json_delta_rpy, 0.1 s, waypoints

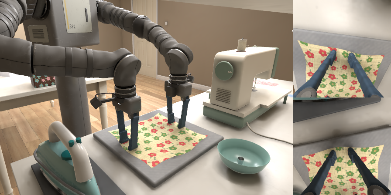R 487 -298 34, 0 0 -100, -87 50 0, 37. L 600 -104 34, 0 0 -100, 87 -50 0, 38. Camera 754 -794 386, -35 87 -34, 93 37 -1

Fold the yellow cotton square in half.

{"right": {"position": {"x": 0.6, "y": 0.7, "z": -5.0}, "rotation": {"roll": 0.0, "pitch": 0.2, "yaw": 0.0}, "grip": 0.22}, "left": {"position": {"x": 0.5, "y": 2.1, "z": -4.0}, "rotation": {"roll": 0.0, "pitch": 0.2, "yaw": -0.3}, "grip": 0.22}}
